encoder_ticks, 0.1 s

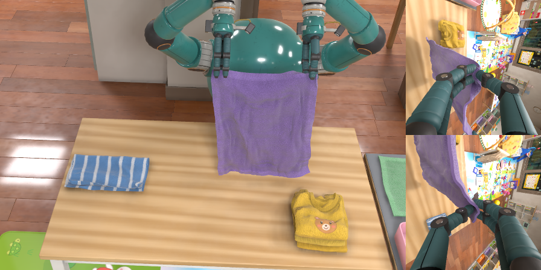R joints 169 59 -66 73 85 -111 47, 569 -156 1200, 67 -1 -74, 74 0 67, 0, tips 0 -8 145, 12 7 146, -12 7 147. L joints 170 49 -66 69 -96 111 52, 565 80 1200, 67 0 -74, 74 -1 67, 0, tips 0 12 146, 12 -2 147, -12 -4 146. Torso joints 220. Base. Camera 1666 -185 1993, -73 -1 -68, -3 100 2
3973,2715,1299,2874,3010,781,2588,0,0,-8,145,12,7,146,-12,7,147,3986,2605,1296,2829,952,3305,2645,0,0,12,146,12,-2,147,-12,-4,146,220,0,0,2048

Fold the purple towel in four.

3974,2714,1299,2875,3010,780,2589,0,0,1,141,12,1,144,-12,-3,143,3987,2607,1296,2831,952,3306,2644,0,0,1,141,12,8,142,-12,3,143,220,4,-32,2049
